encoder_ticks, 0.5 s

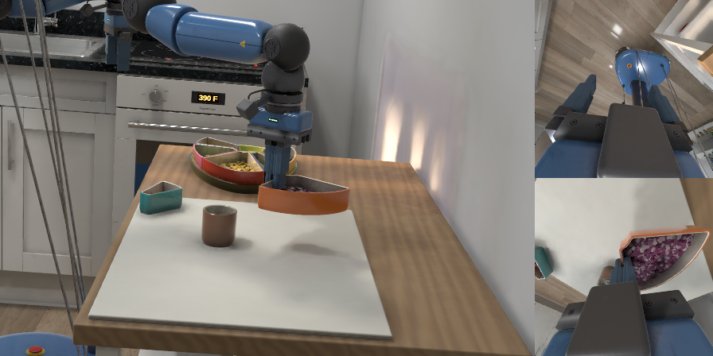R joints 65 29 63 0 -92 -101, 303 -692 108, 0 0 -100, 59 -80 0, 3. L joints 5 -20 130 0 -110 -5, 300 235 156, 0 0 -100, 0 -100 0, 94. Torso joints 845. Base. Camera -347 -1961 505, 43 86 -27, 90 -43 8
2787,2378,2760,2049,1006,894,3,2105,1818,3528,2048,798,1991,94,845,0,0,2048

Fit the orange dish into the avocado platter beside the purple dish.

2763,2339,2825,2047,984,1014,0,2108,1818,3527,2048,798,1988,94,845,0,0,2048
